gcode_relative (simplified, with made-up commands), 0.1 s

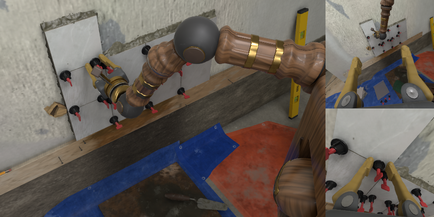R 667 -409 734, 71 -71 0, -68 -67 29, 32. L 378 101 795, 40 -92 -7, -92 -39 -7, 100. Camera 303 345 1373, 15 -68 -72, -98 -20 0

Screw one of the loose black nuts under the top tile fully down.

T1 G91 G1 X0.0 Y-0.1 Z-0.7 A-3.2 B3.5 C-0.1 S32.4
